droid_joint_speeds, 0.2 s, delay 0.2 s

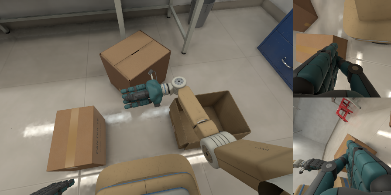R joints 31 7 72 86 -82 54, 534 30 381, 0 98 -19, 49 -16 -86, 0, tips 0 13 180, 43 25 197, 14 25 197, -14 25 197, -43 25 197. L joints -55 49 134 39 -24 16, 169 342 350, 40 -24 -88, -92 -12 -38, 0, tips 0 -13 180, 43 -25 197, 14 -25 197, -14 -25 197, -43 -25 197. Torso joints 110. Head -9 61. Camera 197 -9 981, 48 -8 -88, -16 -99 0

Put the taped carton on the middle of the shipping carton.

[0.03, 0.03, 0.16, 0.00, 0.01, 0.06, 1.00, 0.000, 0.000, 0.000, 0.000, 0.000, 0.000, 0.000, 0.000, 0.000, 0.000, 0.000, 0.000, 0.000, 0.000, 0.000, 0.02, -0.01, 0.00, -0.06, 0.10, 0.02, 1.00, 0.000, 0.000, 0.000, 0.000, 0.000, 0.000, 0.000, 0.000, 0.000, 0.000, 0.000, 0.000, 0.000, 0.000, 0.000, -0.089, 0.00, 0.00]
